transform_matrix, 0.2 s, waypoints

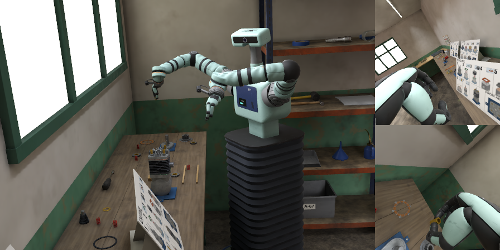R 377 -525 311, 0 0 -100, -21 -98 0, 2, tips 15 27 91, 15 47 92, 6 36 58. L 549 401 414, 41 11 -91, -44 -85 -30, 13, tips 14 -21 91, 14 -57 91, 6 -36 62. Base. Camera 1344 1850 886, -42 -86 -28, -89 46 -7
right matrix: 0.977 -0.213 -0.002 0.377 -0.213 -0.977 -0.002 -0.525 -0.002 0.002 -1.000 0.311; gripper: 0.002; thumb: 0.015 0.027 0.091; index: 0.015 0.047 0.092; middle: 0.006 0.036 0.058
left matrix: 0.803 -0.436 0.407 0.549 -0.517 -0.849 0.110 0.401 0.297 -0.299 -0.907 0.414; gripper: 0.013; thumb: 0.014 -0.021 0.091; index: 0.014 -0.057 0.091; middle: 0.006 -0.036 0.062
base: 0.000 0.000 0.000

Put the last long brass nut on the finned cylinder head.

right matrix: 0.977 -0.213 -0.003 0.377 -0.213 -0.977 -0.004 -0.524 -0.002 0.004 -1.000 0.311; gripper: 0.000; thumb: 0.015 0.029 0.091; index: 0.015 0.046 0.091; middle: 0.006 0.036 0.059
left matrix: 0.803 -0.437 0.406 0.550 -0.517 -0.849 0.109 0.403 0.297 -0.297 -0.907 0.413; thumb: 0.014 -0.022 0.091; index: 0.014 -0.058 0.092
base: 0.020 0.043 0.000
